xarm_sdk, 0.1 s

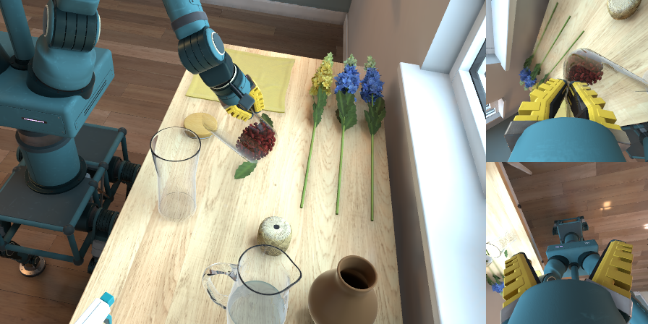R 429 -8 537, 0 0 -100, 0 -100 0, 87. L 200 638 284, -30 51 -81, 40 -70 -59, 2. Camera 967 694 889, -70 -5 -71, -16 98 9
right.set_servo_cartesian([429.1, -8.4, 536.7, 180.0, 0.0, 0.0])
right.set_gripper_position(848)
left.set_servo_cartesian([199.9, 637.5, 283.6, -143.8, 0.3, 30.0])
left.set_gripper_position(15)

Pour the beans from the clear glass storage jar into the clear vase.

right.set_servo_cartesian([429.2, -8.5, 536.9, 180.0, 0.0, 0.0])
left.set_servo_cartesian([203.3, 631.1, 289.6, -135.5, 0.1, 30.0])
left.set_gripper_position(2)
